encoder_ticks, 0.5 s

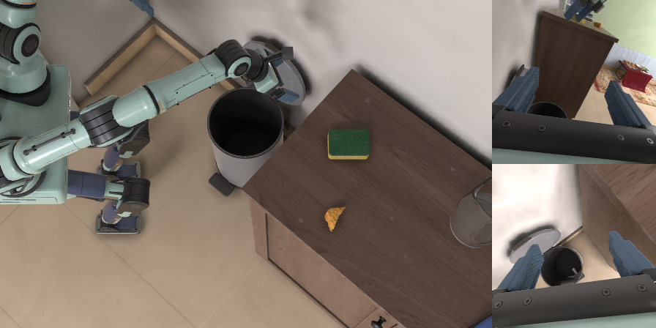R joints -21 47 9 51 141 -50 15, 587 20 827, 52 16 -84, 30 -95 1, 93. L joints 54 21 2 120 76 86 25, 288 307 780, 67 -73 -7, -72 -68 14, 94. Torso joints 144. Camera 513 -704 2263, -2 34 -94, 100 -6 -4
1809,2586,2154,2623,3653,1481,2220,93,2662,2288,2076,3408,2916,3028,2332,94,144

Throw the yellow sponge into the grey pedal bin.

1859,2527,2058,2630,3606,1630,2353,94,2662,2290,2076,3408,2916,3028,2331,94,145
